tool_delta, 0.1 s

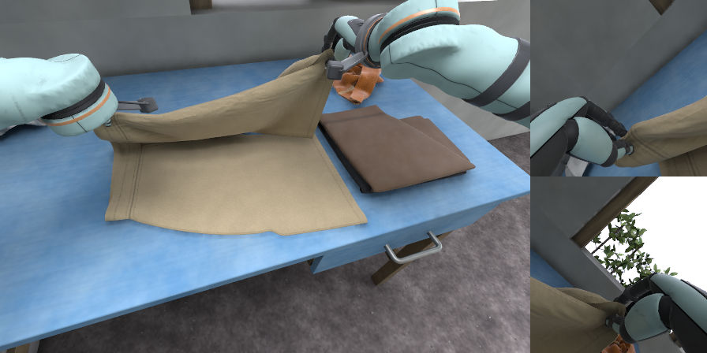R 131 217 461, -9 87 48, -16 -49 86, 0, tips 15 38 102, 18 50 105, 3 44 103. L -277 308 377, -17 95 26, 53 31 -79, 0, tips 14 -34 104, 18 -49 106, 1 -45 105. Base. Head -11 34. Camera 1233, 4 77 64, 100 -6 0

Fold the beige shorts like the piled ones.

R497471497495500499500t504532477i497473486m501491495 L496514500501499498499t506461474i498530483m504513493 B500500500 E501500
